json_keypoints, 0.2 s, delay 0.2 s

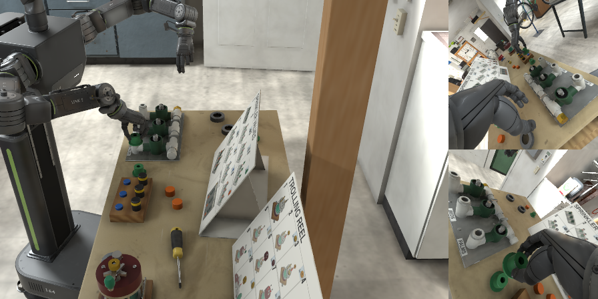R 431 -119 137, 0 -1 -100, 72 69 -1, 25, tips 12 19 104, 20 57 105, 5 55 105, -8 35 47, -18 35 43. L 443 281 203, 1 0 -100, -26 97 0, 31, tips 13 -17 105, 20 -61 105, 6 -61 105, -9 -34 55, -18 -32 50. Base. Camera 1089 -1310 995, -24 79 -56, 96 29 1
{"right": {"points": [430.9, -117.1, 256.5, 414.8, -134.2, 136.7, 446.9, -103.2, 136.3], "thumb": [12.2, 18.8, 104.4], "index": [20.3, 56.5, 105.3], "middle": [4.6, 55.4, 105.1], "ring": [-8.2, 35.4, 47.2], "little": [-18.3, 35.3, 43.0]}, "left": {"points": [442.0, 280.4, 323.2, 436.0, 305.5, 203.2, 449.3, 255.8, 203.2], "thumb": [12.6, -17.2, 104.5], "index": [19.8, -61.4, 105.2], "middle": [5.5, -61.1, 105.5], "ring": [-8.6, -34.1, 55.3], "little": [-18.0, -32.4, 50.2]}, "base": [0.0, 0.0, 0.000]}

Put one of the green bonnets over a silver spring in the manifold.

{"right": {"points": [442.3, -14.4, 235.0, 431.9, -25.0, 115.0, 453.3, -4.4, 115.0], "thumb": [14.5, 35.4, 99.8], "index": [18.9, 47.3, 102.6], "middle": [4.5, 47.7, 102.2], "ring": [-8.3, 35.0, 47.4], "little": [-17.9, 34.9, 42.9]}, "left": {"points": [442.0, 281.2, 323.0, 436.1, 306.1, 202.9, 449.4, 256.4, 203.0], "thumb": [12.6, -17.0, 104.9], "index": [19.8, -60.8, 105.2], "middle": [5.5, -61.2, 105.2], "ring": [-8.6, -34.2, 54.6], "little": [-17.8, -32.4, 50.3]}, "base": [0.1, -0.1, 0.000]}
